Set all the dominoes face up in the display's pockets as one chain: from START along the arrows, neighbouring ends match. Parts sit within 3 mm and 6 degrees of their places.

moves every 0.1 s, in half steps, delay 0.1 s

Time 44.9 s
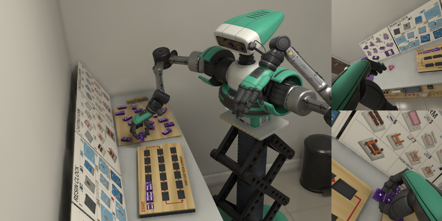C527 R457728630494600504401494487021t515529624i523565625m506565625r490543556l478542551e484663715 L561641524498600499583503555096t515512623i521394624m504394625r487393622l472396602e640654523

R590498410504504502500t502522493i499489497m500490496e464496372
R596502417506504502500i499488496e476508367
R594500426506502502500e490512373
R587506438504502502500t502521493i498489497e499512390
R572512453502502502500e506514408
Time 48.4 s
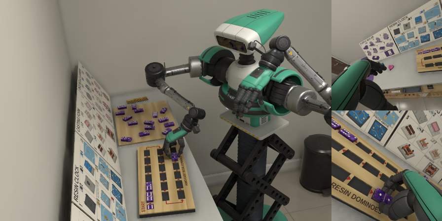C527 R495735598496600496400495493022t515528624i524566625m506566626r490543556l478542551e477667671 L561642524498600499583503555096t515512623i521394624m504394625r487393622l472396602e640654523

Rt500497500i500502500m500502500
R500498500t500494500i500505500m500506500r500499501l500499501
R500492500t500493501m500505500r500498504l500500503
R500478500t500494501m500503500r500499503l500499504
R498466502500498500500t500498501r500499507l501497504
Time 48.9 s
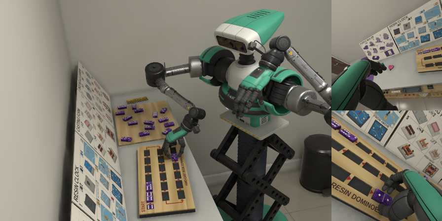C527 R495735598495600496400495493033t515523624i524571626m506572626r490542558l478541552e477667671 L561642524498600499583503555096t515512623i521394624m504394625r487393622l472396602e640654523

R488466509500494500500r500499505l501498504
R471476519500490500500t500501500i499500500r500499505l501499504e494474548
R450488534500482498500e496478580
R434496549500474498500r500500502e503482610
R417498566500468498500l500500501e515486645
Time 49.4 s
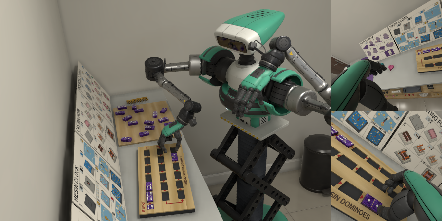C527 R489728602496600496401495485036t515521625i524572626m506573626r490540565l479539559e476662680 L561642524498600499583503555096t515512623i521394624m504394625r487393622l472396602e640654523

R408500578500462500500
R408500586500458500500
R412500590500456500500
R417498594500456500500
R421498598498456500500
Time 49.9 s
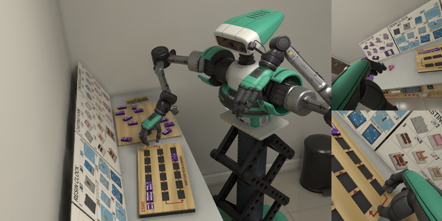C527 R467728621498600496412496453035t515522625i523572626m506573626r490540566l479539559e486661719 L561641524498600499583503555096t515512623i521394624m504394625r487393622l472396602e640654523

R427498603498454500500
R433500607500454500500
R443500609500454502500
R451500612500454502500
R458498616500452502500e549514528
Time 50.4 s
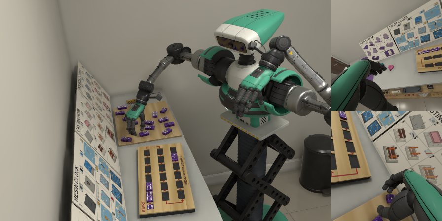C527 R449729648500600496437496422035t515522625i523572626m506572626r490540566l479539559e506666741 L561641524498600499583503555096t515512623i521394624m504394625r487393622l472396602e640654523

R466500618500452500500e535516520
R474500621500452500500
R482500623502452500500
R492498626502454502500
R498498626502454502500
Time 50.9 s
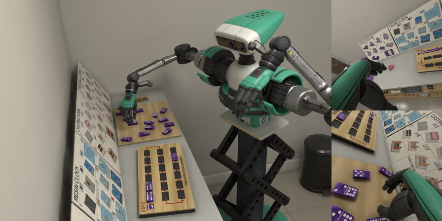C527 R441729680500600496473496404035t515522625i523572626m506572626r490540566l479539559e515669746 L561641524498600499583503555096t515512623i521394624m504394625r487393622l472396602e640654523

R506500626502454500500
R512500623502456498500
R517506613502462498500e494506496
R517514597502466500500
R516518577502474500500
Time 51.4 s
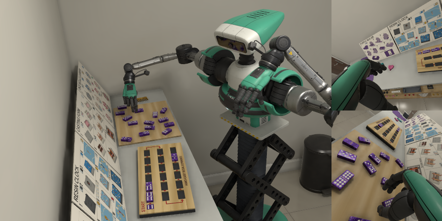C527 R443729711500600495510495401035t515522625i523572626m506572626r490540566l479539559e517670747 L561641524498600499583503555096t515512623i521394624m504394625r487393622l472396602e640654523

R515520557504480498500
R510518535504486498500
R505514520
R502510510502496500500
R502506502
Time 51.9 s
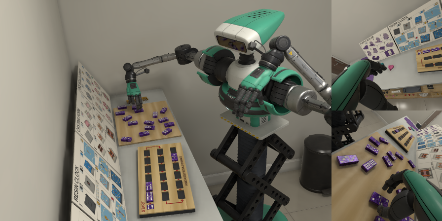C527 R446733724500600496525496403035t515522625i523572626m506572626r490540566l479539559e516670746 L561642524498600499583503555096t515512623i521394624m504394625r487393622l472396602e641654523

hold
R500500500
hold
hold
R498506496
R498512496
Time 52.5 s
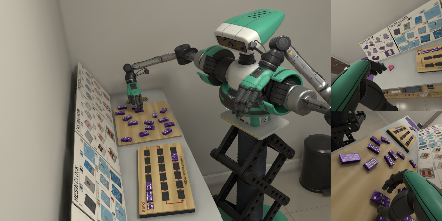C527 R446734725500600497526497404035t515522625i523572626m506572626r490540566l479539559e515670746 L561641524498600499583503555096t515512623i521394624m504394625r487393622l472396602e640654523

R498518496
R500520500
R500516500
R500508500
hold
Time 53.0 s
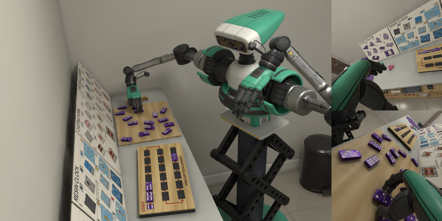C527 R446739724500600497526497404035t515522625i523572626m506572626r490540566l479539559e514669745 L561641524498600499583503555096t515512623i521394624m504394625r487393622l472396602e640654523

hold
R500500500
hold
Rt500504500i500497500m500496500
Rt500506500i500495500m500494500
Ri500495500m500494500
Rt500505500i500495500m500494500
Rt500501500i500499500m500498500
